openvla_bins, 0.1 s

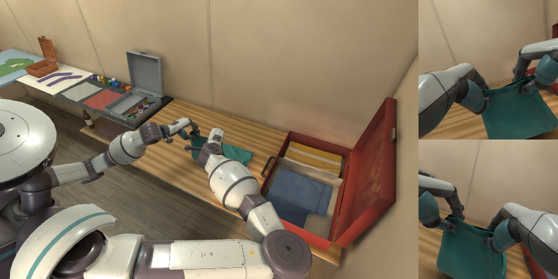R 22 16 1142, -5 27 96, 43 -86 26, 0, tips 21 48 152, 28 68 155, 5 65 154. L -72 -18 1183, 55 47 69, -43 87 -26, 0, tips 22 -52 151, 28 -73 154, 6 -70 153. Base. Camera 1006, -4 -74 -67

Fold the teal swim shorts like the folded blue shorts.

132 121 132 124 127 131 0 128 128 128 128 128 128 128 128 128 133 121 132 124 126 130 0 128 128 128 128 128 128 128 128 128 128 128 128
